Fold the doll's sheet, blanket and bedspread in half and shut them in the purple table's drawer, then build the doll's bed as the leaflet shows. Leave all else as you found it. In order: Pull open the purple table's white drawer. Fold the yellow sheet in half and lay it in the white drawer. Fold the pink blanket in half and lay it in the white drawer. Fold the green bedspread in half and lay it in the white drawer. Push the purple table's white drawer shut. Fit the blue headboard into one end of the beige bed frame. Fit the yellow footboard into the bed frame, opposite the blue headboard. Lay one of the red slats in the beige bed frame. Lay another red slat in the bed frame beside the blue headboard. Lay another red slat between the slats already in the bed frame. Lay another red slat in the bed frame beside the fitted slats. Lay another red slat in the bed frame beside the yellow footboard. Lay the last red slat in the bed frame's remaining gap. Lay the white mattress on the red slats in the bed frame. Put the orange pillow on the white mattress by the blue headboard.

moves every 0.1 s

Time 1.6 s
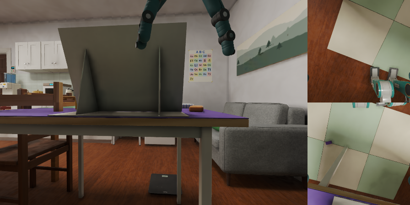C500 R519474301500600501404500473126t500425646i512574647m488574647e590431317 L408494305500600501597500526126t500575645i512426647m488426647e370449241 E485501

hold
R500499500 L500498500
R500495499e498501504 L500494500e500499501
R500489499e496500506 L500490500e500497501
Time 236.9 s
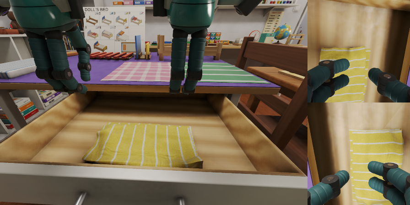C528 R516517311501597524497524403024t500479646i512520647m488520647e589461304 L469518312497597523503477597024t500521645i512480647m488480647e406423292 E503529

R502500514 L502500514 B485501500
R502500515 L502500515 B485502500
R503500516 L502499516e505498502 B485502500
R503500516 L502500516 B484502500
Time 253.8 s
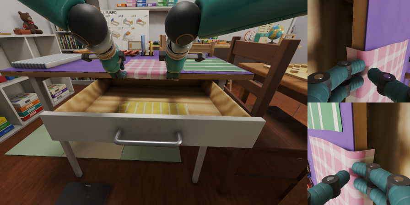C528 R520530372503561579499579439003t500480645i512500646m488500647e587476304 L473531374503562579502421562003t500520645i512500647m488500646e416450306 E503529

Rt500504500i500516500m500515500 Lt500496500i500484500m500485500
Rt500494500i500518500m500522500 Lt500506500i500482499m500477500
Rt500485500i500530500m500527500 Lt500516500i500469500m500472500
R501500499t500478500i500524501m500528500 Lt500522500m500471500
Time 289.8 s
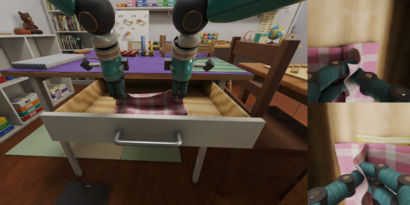C528 R523543352501590544497544410000t500498645i512508644m488506647e589470303 L477544353502590544503455589000t500498643i512491645m488490645e421444307 E503529

R500509489504500499500 L500509488504500500500
R499508490503500500500 L500507490504500500500
R500506492503500500500e501501500 L499506492503500500500
R500504495 L500504495
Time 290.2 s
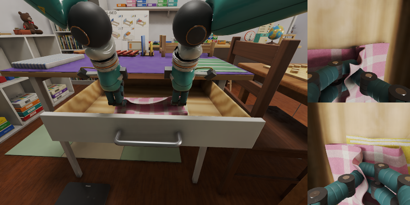C528 R523546348502587549497549413000t500498645i512508644m488506647e590471303 L477547348502587549503451587000t500498643i512491645m488490645e420447308 E503529

R500502497501500500500 L500502497501500500500
hold
hold
hold
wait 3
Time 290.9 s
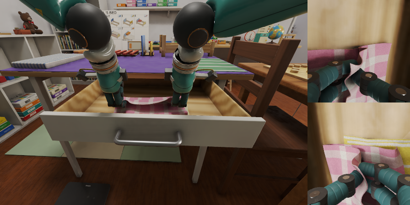C528 R523546348502587550497550413000t500498645i512508644m488506647e590471303 L477547348502587550503450586000t500498643i512491645m488490645e420448308 E503529

Rt500520487i500487494m500480489 Lt500484489i500514493m500514493
R500500499t500504495i500498499m500495495 L499500499t500500497i500504498m500504498
Rt500486500i500509502m500510499 L499500498t500518502i500493501m500493501e502496500
R500499498t500481501i500512502m500514499 L500500497t500522503i500489502m500490502e501496500
Rt500479502i500514502m500516500 Lt500524503i500487502m500488502
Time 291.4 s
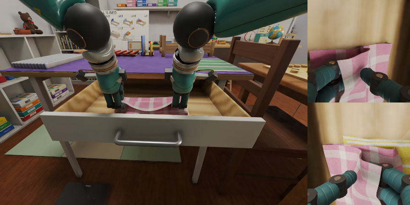C528 R523546347502587550497550413013t500485645i512515646m488514646e590471303 L477547347502587550503450586013t500514645i512485646m488484646e420447308 E503529

R499500499t500488501i500508501m500510500 L500500498t500512501i500492501m500493501
R499499499t500496500i500503500m500504500 L500499498t500504500i500497500m500497500
Rt500501500 L500499498t500499500
R501500499i500499500m500499500 L500500498
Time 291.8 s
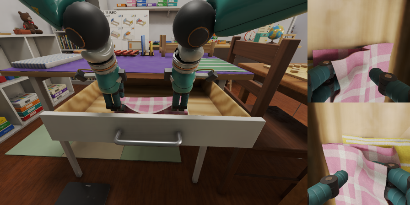C528 R522546346502587550497550413026t500478645i512521646m488521646e590471303 L477547346502586550503450586025t500522645i512479647m488480647e420447308 E503529

hold
R500500499 L500500499
hold
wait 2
R500500498t500497500i500503500m500503500 L500500499499500500500t500503500i500498500m500497500
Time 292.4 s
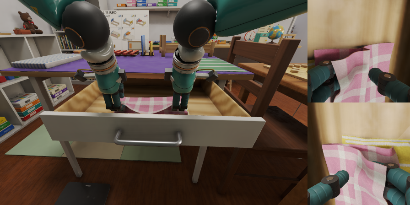C528 R523546346502587550497550413024t500479645i512520646m488520646e590471303 L477547346502587550503450586025t500521645i512480647m488480647e420447308 E503529

R500500496498500500500 L500500497498500500500
R500499492496500500500 L499498494496500500500i500498500
R500497490495499501500 L499497491494500500500t500501500m500499500
R500495488493499501500 L500495490493500500500i500499500
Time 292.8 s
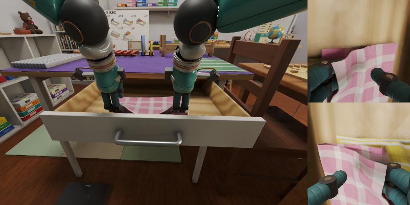C528 R522545343501589546497546411030t500476645i512523646m488523646e591470303 L476546343502589545503455589030t500524645i512478647m488477647e419445307 E503529

R500493487492500500500 L500494489492500500500
R499490487492500500500 L500491488492500500500
R499488488492500500500 L500488488492500500500e501483496
R500487491493500500500 L500486491493500501500e500484496
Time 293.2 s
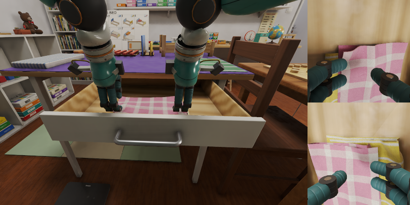C528 R522541337501594535497535406030t500476645i512523646m488523646e592467303 L476543338502594535503465594030t500524645i512477647m488477647e419440306 E503529

R500486495496500500500 L501485495496500501500e498487496
R501484498 L501485498498500500500
R503483500 L503484500
R505483501 L505483501
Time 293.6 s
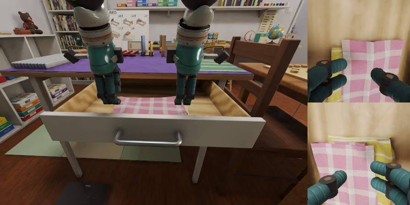C528 R523535336501595532497532405030t500476645i512523646m488523646e593463303 L477536337502595531503469595030t500524645i512477647m488477647e418436304 E503529

R505483502 L506483502
R506484502 L505484503
R506485503 L505485503
R505486504 L506486505
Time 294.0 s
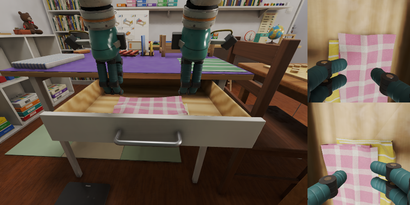C528 R525528337501595532498532405030t500476645i512523646m488523646e596459301 L479529338502595531503469595030t500524645i512477647m488477647e418432303 E503529

R506487506 L506487507e507492499
R507488509501501500500 L507488509501500500500
R508489510 L507488511502500500500
R507490511502500500500 L507490511
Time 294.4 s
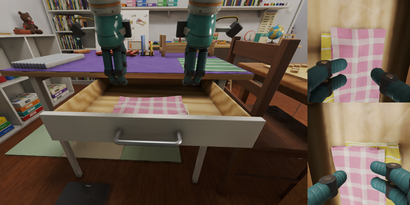C528 R528523340501595533497533406030t500476645i512523646m488523646e598456300 L482524341501595533503467594030t500524645i512477647m488477647e421429303 E503529

R506491511 L507492511501500500500
R505494508501500500500 L505494509502500500500
R503497505501500500500 L503496505
hold
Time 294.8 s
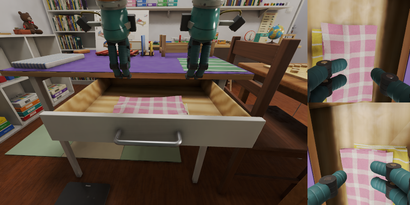C528 R530520343501594534497534406030t500476645i512523646m488523646e599455300 L484521345501594534503466594030t500524645i512477647m488477647e422428303 E503529

R500499501
hold
hold
R502501500t500495500i500505500m500505500 L502500501t500504500i500496500m500496500
R504501500t500489500i500511500m500511500 L504500501t500511500i500489500m500489500
